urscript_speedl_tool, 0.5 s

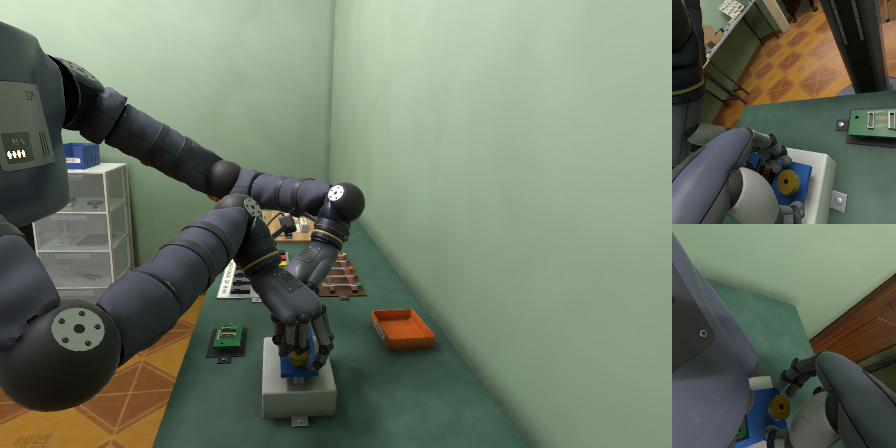R -41 355 611, 0 100 1, 86 0 -51, 41, tips 15 19 124, 24 75 125, 6 75 125, -10 40 66, -21 39 59. L -55 355 731, 0 100 0, 63 0 78, 41, tips 15 -19 124, 24 -75 125, 6 -75 125, -10 -40 66, -21 -39 60. Base. Camera 446, 1 24 97, 100 -4 0

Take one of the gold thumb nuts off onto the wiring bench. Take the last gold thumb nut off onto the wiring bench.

speedl(in_tool([0.000, 0.000, 0.001, 0.00, 0.00, 0.01]), a=5) # right
rq_move(203) # right
set_thumb([0.000, 0.023, 0.000]) # right
set_index([0.000, -0.023, 0.000]) # right
set_middle([0.000, -0.026, 0.000]) # right
set_ring([0.000, 0.000, 0.000]) # right
set_little([0.000, 0.000, 0.000]) # right
speedl(in_tool([-0.001, -0.002, -0.001, 0.01, 0.00, 0.00]), a=5) # left
rq_move(200) # left
set_thumb([0.000, -0.022, 0.000]) # left
set_index([0.000, 0.020, 0.000]) # left
set_middle([0.000, 0.021, 0.000]) # left
set_ring([0.000, 0.000, 0.000]) # left
set_little([0.000, 0.000, 0.000]) # left
set_base([0.000, 0.000, 0.000])
